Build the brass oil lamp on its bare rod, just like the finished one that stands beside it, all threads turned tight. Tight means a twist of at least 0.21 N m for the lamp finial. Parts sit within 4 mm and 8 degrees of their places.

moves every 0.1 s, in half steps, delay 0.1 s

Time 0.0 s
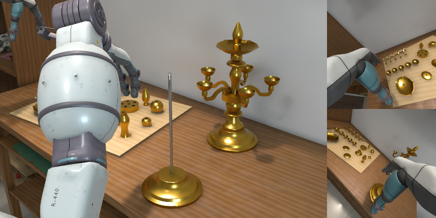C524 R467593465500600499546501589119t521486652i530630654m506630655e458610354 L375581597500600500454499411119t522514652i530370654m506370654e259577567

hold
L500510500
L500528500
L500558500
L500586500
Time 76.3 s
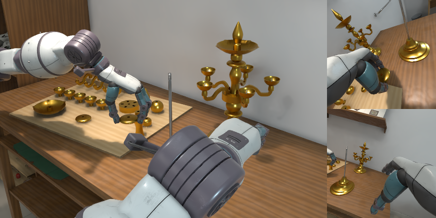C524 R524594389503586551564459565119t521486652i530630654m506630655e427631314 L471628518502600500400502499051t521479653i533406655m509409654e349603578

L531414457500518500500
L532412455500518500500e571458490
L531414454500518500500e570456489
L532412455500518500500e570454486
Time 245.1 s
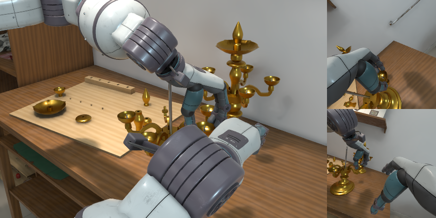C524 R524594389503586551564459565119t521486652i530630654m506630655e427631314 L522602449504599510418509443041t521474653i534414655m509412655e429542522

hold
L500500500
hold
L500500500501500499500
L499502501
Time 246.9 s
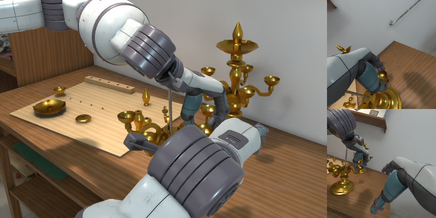C524 R524594389503586551564459565119t521486652i530630654m506630655e427631314 L522604450506599511418511444041t521474653i534414655m509412655e429546522

L500508500500500497500
L499508499t500493499i500504499m500504499
Lt500497500i500501500m500501500
L499502501t500501500i500499500m500499500
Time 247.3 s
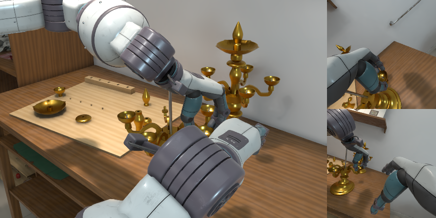C524 R524594389503586551564459565119t521486652i530630654m506630655e427631314 L522605450507599511418512444041t521474653i534414655m509412655e429546523

hold
L500500500t500501500i500499500m500499500
Li500499500m500499500
Lt500503500i500497500m500497500
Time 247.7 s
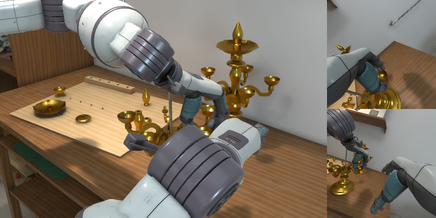C524 R524594389503586551564459565119t521486652i530630654m506630655e427631314 L522605450507599511418512444044t521476653i534413655m509411655e429547523

Lt500506500i500492500m500493500
Lt500507500i500490500m500492500
Lt500505500
Lt500501500
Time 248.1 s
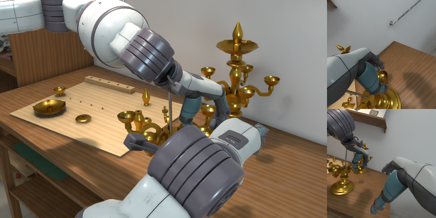C524 R524594389503586551564459565119t521486652i530630654m506630655e427631314 L522605450507599511418512444056t521481653i534406655m509405655e429547523

hold
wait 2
L500484500
L503468506t500501500i499499500m500499500
L512458524500498500500
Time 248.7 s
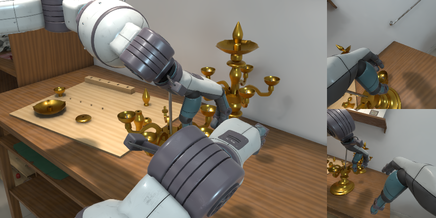C524 R524594389503586551564459565119t521486652i530630654m506630655e427631314 L522605450507599511418512444060t521482653i534402655m509402655e429546523

L523460547500496500500e491476517
L538464574500494500500e485476528
L542470596499494501500e481482538
L520484614497492500500e469494560
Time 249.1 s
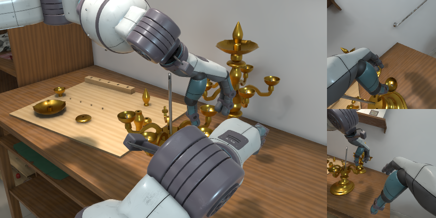C524 R524594389503586551564459565119t521486652i530630654m506630655e427631314 L526596458507599512420512442062t521483653i533401655m509401655e427542526

L490494623497490500500e454500582
L458506626499490499500e441504598
L435514623499490501500e431506602
L423516616499492501500e423506602
